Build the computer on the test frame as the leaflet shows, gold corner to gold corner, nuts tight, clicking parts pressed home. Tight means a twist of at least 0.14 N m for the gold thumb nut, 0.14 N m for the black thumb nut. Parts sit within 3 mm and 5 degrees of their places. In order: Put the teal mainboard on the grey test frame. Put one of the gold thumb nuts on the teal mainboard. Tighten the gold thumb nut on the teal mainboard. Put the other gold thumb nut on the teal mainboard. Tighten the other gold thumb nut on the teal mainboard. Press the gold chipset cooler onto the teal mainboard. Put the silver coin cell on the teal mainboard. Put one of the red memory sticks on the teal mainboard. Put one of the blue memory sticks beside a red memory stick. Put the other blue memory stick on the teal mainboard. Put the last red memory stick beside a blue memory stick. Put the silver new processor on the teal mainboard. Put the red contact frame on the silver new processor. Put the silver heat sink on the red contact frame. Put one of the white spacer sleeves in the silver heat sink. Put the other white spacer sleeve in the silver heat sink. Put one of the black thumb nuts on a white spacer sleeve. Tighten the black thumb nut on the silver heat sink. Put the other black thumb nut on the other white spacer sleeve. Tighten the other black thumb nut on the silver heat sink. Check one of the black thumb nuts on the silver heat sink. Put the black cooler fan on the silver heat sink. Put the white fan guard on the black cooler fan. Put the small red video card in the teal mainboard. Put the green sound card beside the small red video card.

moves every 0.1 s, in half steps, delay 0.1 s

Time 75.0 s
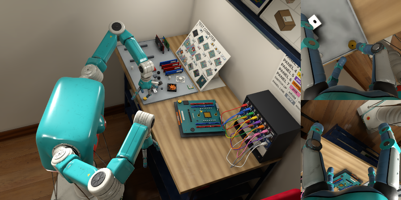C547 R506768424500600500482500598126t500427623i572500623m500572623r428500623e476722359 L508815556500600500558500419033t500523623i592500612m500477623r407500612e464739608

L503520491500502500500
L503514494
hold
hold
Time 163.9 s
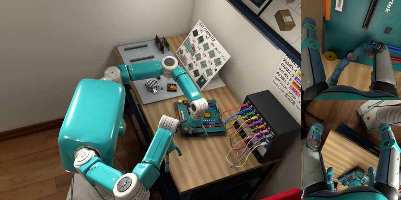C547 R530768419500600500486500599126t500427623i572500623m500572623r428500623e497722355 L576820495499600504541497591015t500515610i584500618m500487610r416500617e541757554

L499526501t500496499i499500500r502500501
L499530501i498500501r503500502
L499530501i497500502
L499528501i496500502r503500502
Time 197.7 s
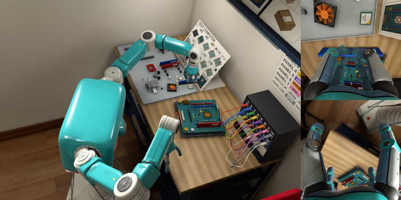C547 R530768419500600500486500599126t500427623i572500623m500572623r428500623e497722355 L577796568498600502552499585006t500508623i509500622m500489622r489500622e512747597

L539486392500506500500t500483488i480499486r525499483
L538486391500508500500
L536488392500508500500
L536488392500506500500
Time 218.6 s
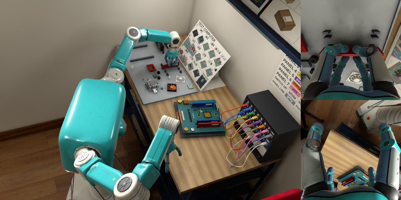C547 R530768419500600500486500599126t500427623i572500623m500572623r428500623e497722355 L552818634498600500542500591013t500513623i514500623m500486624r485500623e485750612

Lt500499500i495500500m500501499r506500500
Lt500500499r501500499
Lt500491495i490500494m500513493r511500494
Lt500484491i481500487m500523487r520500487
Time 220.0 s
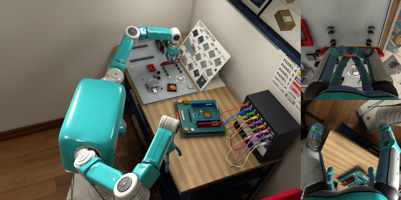C547 R530768419500600500486500599126t500427623i572500623m500572623r428500623e497722355 L552809634498600501542500591006t500509623i509500622m500490623r490500623e485748612

L535454428500506500500
L545470406500508500500
L550480395499508501500
L552484391499508501500e551498480
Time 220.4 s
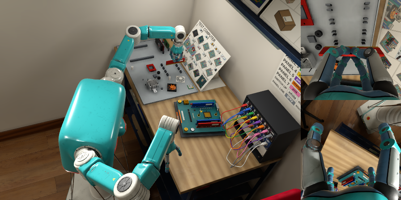C547 R530768419500600500486500599126t500427623i572500623m500572623r428500623e497722355 L559799620499600501546500589006t500509623i509500622m500490623r490500623e488747611

L552486391499510499500
L552486391499510499500
L550486392500508500500
L550484392500508500500
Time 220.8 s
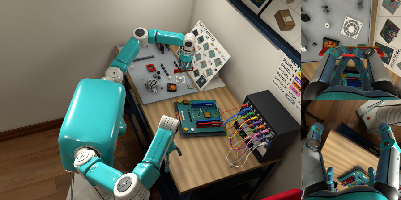C547 R530768419500600500486500599126t500427623i572500623m500572623r428500623e497722355 L571797596499600501552500585006t500509623i509500622m500490623r490500623e501747605

L550484392500510500500
L550484392500510500500
L550486392500508500500e569494433
L552486391499508499500
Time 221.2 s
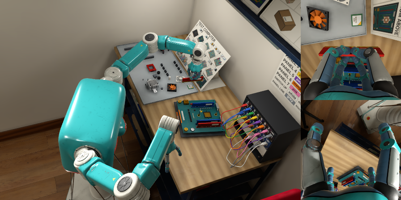C547 R530768419500600500486500599126t500427623i572500623m500572623r428500623e497722355 L583794572498600501558500582006t500509623i509500622m500490623r490500623e516748595

L547488395499510499500
L539508412500508500500
L531530432500506500500
L517546463
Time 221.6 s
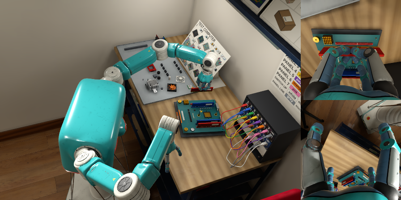C547 R530768419500600500486500599126t500427623i572500623m500572623r428500623e497722355 L594793549498600501563500578006t500509623i509500622m500490623r490500623e529748578

L503554489
L497552500
L499542501
L497524500
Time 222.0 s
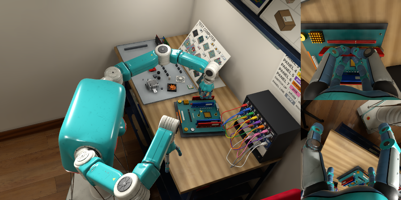C547 R530768419500600500486500599126t500427623i572500623m500572623r428500623e497722355 L596805545498600501564500577006t500509623i509500622m500490623r490500623e532754576

L497506500
Lm499526483
hold
L499498501
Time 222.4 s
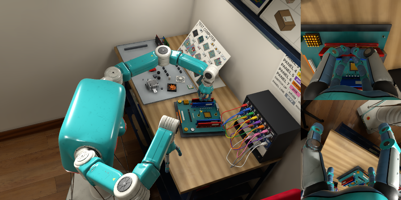C547 R530768419500600500486500599126t500427623i572500623m500572623r428500623e497722355 L596808544498600501564500577006t500509623i509500622m500490623r490500623e532755576

L499506501
L499512501499500501500
L499514499
L499512499
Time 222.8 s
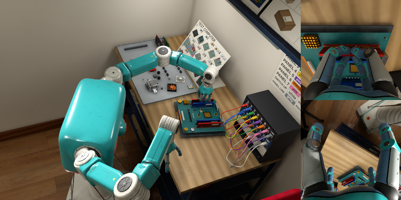C547 R530768419500600500486500599126t500427623i572500623m500572623r428500623e497722355 L596811545498600500564501577006t500509623i509500622m500490623r490500623e532756576

Lm499526483
Lm499526483
Lm499526483
Lm499526483
L499506501m499526483
L499510501m499526483
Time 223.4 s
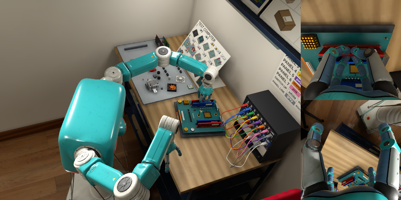C547 R530768419500600500486500599126t500427623i572500623m500572623r428500623e497722355 L596811544498600500564501577006t500509623i509500622m500490623r490500623e532757576

L499518501m499526483
L499524501m499526483
L499530501m500526482
L499532501
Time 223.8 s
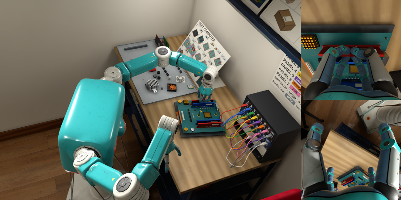C547 R530768419500600500486500599126t500427623i572500623m500572623r428500623e497722355 L596811544499600500564501577006t500509623i510500622m500490623r490500623e532757576

L499530501
L499522501
L499514501
L499506501
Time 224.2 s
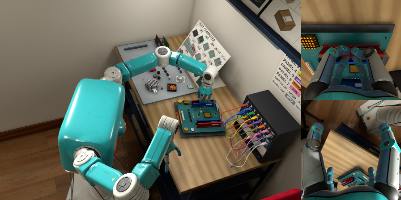C547 R530768419500600500486500599126t500427623i572500623m500572623r428500623e497722355 L596812544499600499564502577006t500509623i509500622m500490623r490500623e532757577

L499498501
L497496500
hold
hold
Lt500491495i487500493m500514492r513500493
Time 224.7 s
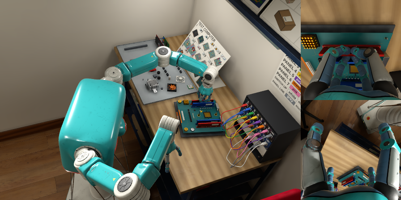C547 R530768419500600500486500599126t500427623i572500623m500572623r428500623e497722355 L596811544498600499564502577006t500509623i509500622m500490623r490500623e532757577

Lt500500499i499500500m500501500r499500500
Lt500501500i501500500m500499500r498500500
Lt500502500i503500500m500498500r497500500
Lt500503499i503500499m500497499r496500499
Lt500502500r496500500
Lt500502500m500496500
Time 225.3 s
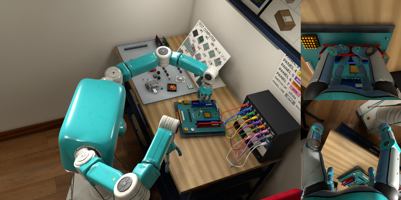C547 R530768419500600500486500599126t500427623i572500623m500572623r428500623e497722355 L596811544498600500564502577011t500513623i513500623m500488623r489500622e532757576

Lr495500501
Lm500495501r494500501
hold
Lm500494501r493500501
hold
Lm500493502r492500501
L499484499t500508500i508500500m500484501r483500501
L499462499m500483501r481500501
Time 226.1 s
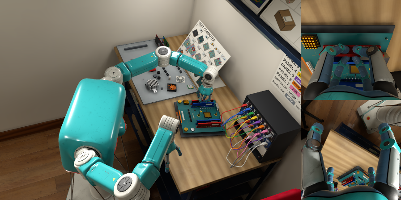C547 R530768419500600500486500599126t500427623i572500623m500572623r428500623e497722355 L596811545498600500564502577015t500515623i514500622m500486622r487500621e532757576

L494448511501492501500i507500501m500485501r483500502
L490446533501478499500m500496500r495500501
L483472562501462499500m500504500r504500500
L474508589500446500500i501500500m500506500r508500500
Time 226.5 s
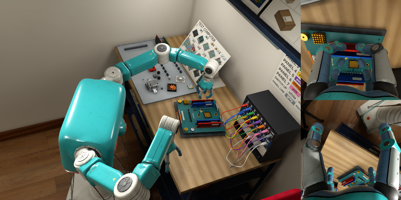C547 R530768419500600500486500599126t500427623i572500623m500572623r428500623e497722355 L595801549498600500555501584037t500522623i521500623m500472623r470500623e531753578

L468536603500436500500
L468542609501432499500
L470540605501434499500
L471538601501438499500m500501500
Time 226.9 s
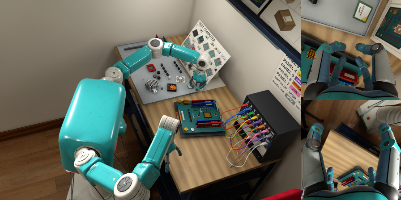C547 R530768419500600500486500599126t500427623i572500623m500572623r428500623e497722355 L588809572498600500509500600032t500522623i522500623m500477623r477500623e521754591

L475538582500448500500
L483536551500466500500
L492526526501484499500
L496510510
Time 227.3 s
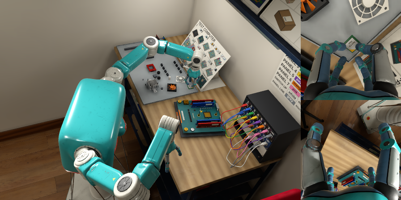C547 R530768419500600500486500599126t500427623i572500623m500572623r428500623e497722355 L584818587499600500476500597031t500522623i522500623m500477623r477500623e514756599

hold
L499498499500500500500
hold
hold
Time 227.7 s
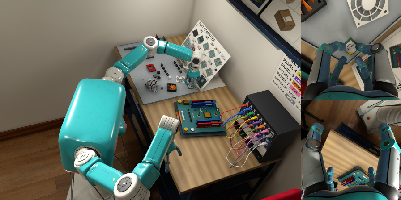C547 R530768419500600500486500599126t500427623i572500623m500572623r428500623e497722355 L584819587499600500475500597031t500522623i522500623m500478623r477500623e513757599

L497512500
L499526499
L499526499e503502497
L499518499e501502499
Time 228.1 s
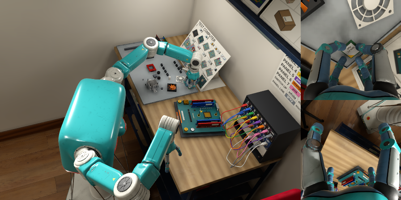C547 R530768419500600500486500599126t500427623i572500623m500572623r428500623e497722355 L584823587499600500475500597031t500522623i522500623m500478623r477500623e514758599

L499506499e497500500
L499502501e500502500
L499502501500500500500
Lt500497500i497500500m500503500r503500500
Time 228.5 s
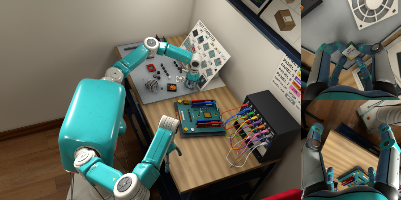C547 R530768419500600500486500599126t500427623i572500623m500572623r428500623e497722355 L584824587499600500475500597030t500522623i522500623m500478623r478500623e514758599

Lt500497499i496500499m500504499r504500499
L499502501500502500500t500496498i493500497m500507497r507500497
L494502500500506500500t500496498m500507497
L493502499500512500500t500497499i494500498m500506498r506500498
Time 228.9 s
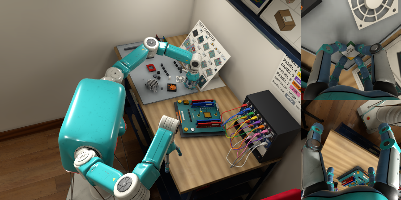C547 R530768419500600500486500599126t500427623i572500623m500572623r428500623e497722355 L584824587500600500476500597026t500519622i520500622m500480622r480500622e514758599

L491500497501516501500
L491500494501518501500
L491502494500516500500
L490502496499516501500
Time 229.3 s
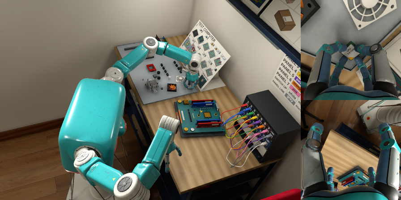C547 R530768419500600500486500599126t500427623i572500623m500572623r428500623e497722355 L583824586500600500487500599025t500519622i520500622m500480623r480500623e513758600

L490502496499518501500
L491502494500516500500
L490502493501516501500
L490500493500516503500
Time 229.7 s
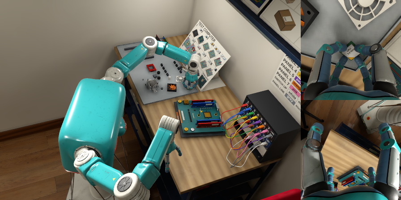C547 R530768419500600500486500599126t500427623i572500623m500572623r428500623e497722355 L582824585500600500499500600025t500519622i520500622m500480623r480500623e512758600

L490500496499518501500
L490502496500518500500
L491502494500516500500
L491500494499516501500
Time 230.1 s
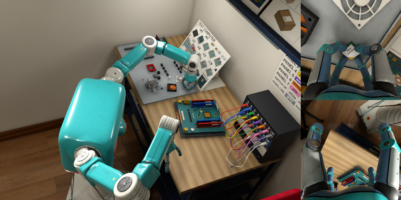C547 R530768419500600500486500599126t500427623i572500623m500572623r428500623e497722355 L580824584500600500511499599025t500519622i520500622m500481623r480500623e511757601

L490500493499516501500
L490500493500516500500
L491500494500516500500
L491500494499516501500
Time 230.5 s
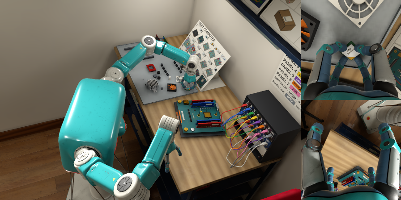C547 R530768419500600500486500599126t500427623i572500623m500572623r428500623e497722355 L579824583500600500523500597025t500519622i520500622m500481623r480500623e510757602

L490500496500518503500
L490500496501518501500
L491500494500516500500
L491500494500516500500
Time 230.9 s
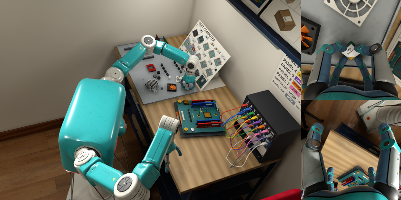C547 R530768419500600500486500599126t500427623i572500623m500572623r428500623e497722355 L577824582500600501535500594025t500519622i520500623m500481623r480500623e509757602

L491500494500516500500
L491500494500516500500
L491500494499518501500
L490500496499516501500
